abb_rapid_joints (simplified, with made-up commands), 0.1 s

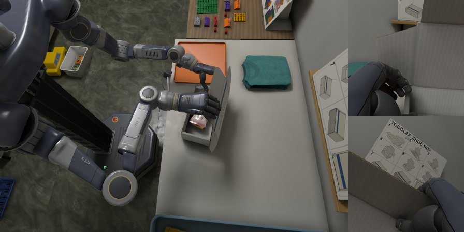R joints 21 75 -97 98 -11 -82 101, 614 -29 241, 74 2 -67, 66 -14 74, 3, tips 16 36 125, 21 55 126, 4 53 126, -13 53 122, -28 56 110. L joints 47 28 -57 83 57 -30 10, 624 125 98, 37 -67 -64, -92 -16 -37, 33, tips 13 -21 124, 21 -69 125, 4 -70 126, -12 -70 122, -27 -72 109. Torso joints 527. Base. Camera 547 -346 901, -11 38 -92, 99 9 -8
T_ROB_R: MoveAbsJ [20.6,75.4,-97.2,98.2,-10.9,-82.3,100.9], v10, fine, tool0;
T_ROB_R: g_MoveTo 2.8;
T_ROB_R: Set_thumb [16.3,36.4,124.8];
T_ROB_R: Set_index [20.6,54.8,125.6];
T_ROB_R: Set_middle [3.8,53.5,125.8];
T_ROB_R: Set_ring [-12.6,53.2,122.2];
T_ROB_R: Set_little [-28.0,56.1,109.7];
T_ROB_L: MoveAbsJ [47.2,27.8,-57.1,83.4,56.6,-30.5,10.3], v10, fine, tool0;
T_ROB_L: g_MoveTo 33.0;
T_ROB_L: Set_thumb [13.5,-21.4,124.2];
T_ROB_L: Set_index [21.1,-69.1,125.4];
T_ROB_L: Set_middle [3.9,-69.7,125.5];
T_ROB_L: Set_ring [-12.4,-69.9,121.7];
T_ROB_L: Set_little [-27.4,-71.9,109.0];
Set_torso [527.2];
Set_base [0.0,0.0,0.0];

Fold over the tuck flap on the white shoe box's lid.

T_ROB_R: MoveAbsJ [20.6,74.4,-95.8,98.5,-7.7,-82.2,99.8], v100, fine, tool0;
T_ROB_R: g_MoveTo 15.4;
T_ROB_R: Set_thumb [16.3,28.4,123.8];
T_ROB_R: Set_index [20.6,63.8,124.6];
T_ROB_R: Set_middle [3.8,63.5,124.8];
T_ROB_R: Set_ring [-11.6,60.2,121.2];
T_ROB_R: Set_little [-28.0,64.1,109.7];
T_ROB_L: MoveAbsJ [47.3,27.8,-57.5,82.5,58.0,-29.8,8.5], v50, fine, tool0;
T_ROB_L: g_MoveTo 33.5;
T_ROB_L: Set_thumb [6.5,-21.4,124.2];
T_ROB_L: Set_index [21.1,-69.1,125.0];
T_ROB_L: Set_middle [3.9,-69.4,125.6];
T_ROB_L: Set_ring [-12.5,-70.2,121.8];
T_ROB_L: Set_little [-27.4,-71.7,109.0];
Set_base [0.1,0.0,0.0];
